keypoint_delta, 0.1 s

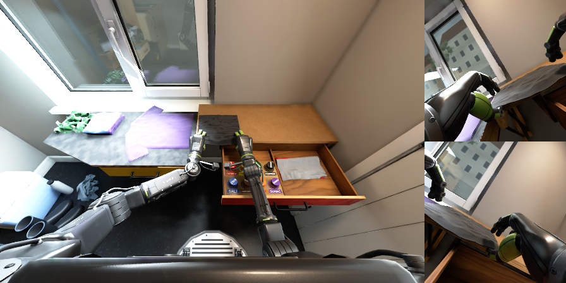R 132 587 504, -12 62 78, 1 -78 62, 36, tips 15 21 124, 24 71 125, 6 72 125, -10 40 66, -22 39 60. L -46 585 505, 14 61 78, 1 78 -62, 34, tips 15 -21 125, 24 -70 125, 6 -70 125, -10 -40 66, -22 -39 59. Base. Head 0 50. Camera 717, 0 77 64, 100 0 0

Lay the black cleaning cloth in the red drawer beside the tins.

R500500499499496504500508496t500504500i500497500m501496500r500500500l500500500 L500501498501496504501509494t500496500i500505500m500505500r500500500l500500500 B500500500 E501500
